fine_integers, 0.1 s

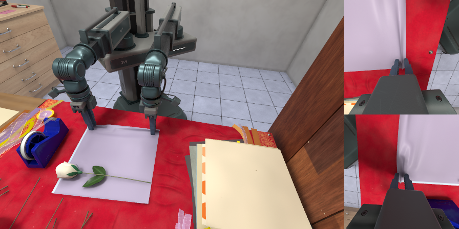R 422 -473 663, 0 0 -100, 79 -62 0, 15. L 572 -286 663, 0 0 -100, -79 61 0, 14. Camera 960 -498 1158, -58 45 -68, 58 82 5
42236,-47261,66281,28224,13733,61,1465,57242,-28554,66286,-13789,28212,2,1356

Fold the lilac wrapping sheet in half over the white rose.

42270,-47334,66187,28214,13737,40,722,57255,-28502,66166,-13803,28237,128,901
